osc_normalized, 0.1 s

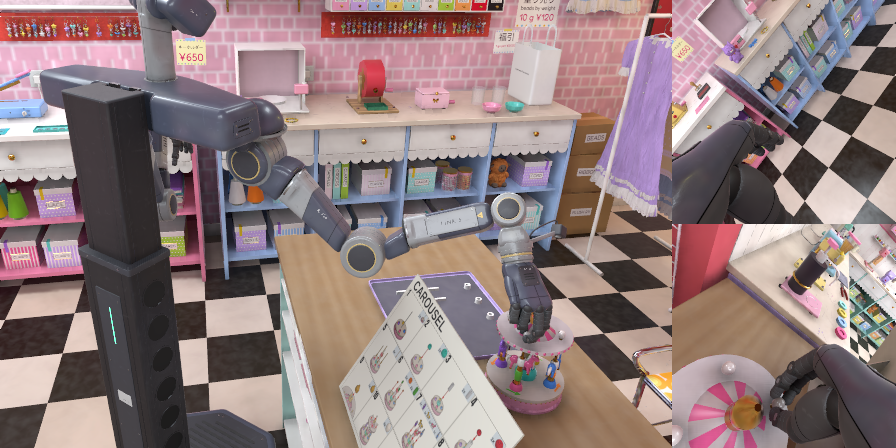R 175 -796 177, 0 0 -100, -70 -72 0, 7, tips 15 36 124, 24 57 125, 7 59 125, -10 41 61, -22 40 55. L 410 368 219, 0 0 -100, -92 -39 1, 96, tips 15 12 123, 21 -106 124, 4 -106 125, -13 -107 122, -28 -104 102. Base. Camera -817 -964 858, 76 47 -44, 54 -84 3

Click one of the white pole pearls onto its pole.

[0.000, 0.000, 0.000, 0.000, 0.000, 0.000, 1.00, 0.000, 0.000, 0.000, 0.000, 0.000, 0.000, 0.000, 0.000, 0.000, 0.000, 0.000, 0.000, 0.000, 0.000, 0.000, 0.000, 0.000, 0.000, 0.000, 0.000, 0.000, -1.00, 0.000, 0.000, 0.000, 0.000, 0.000, 0.000, 0.000, 0.000, 0.000, 0.000, 0.000, 0.000, 0.000, 0.000, 0.000, 0.000, 0.000, 0.000]
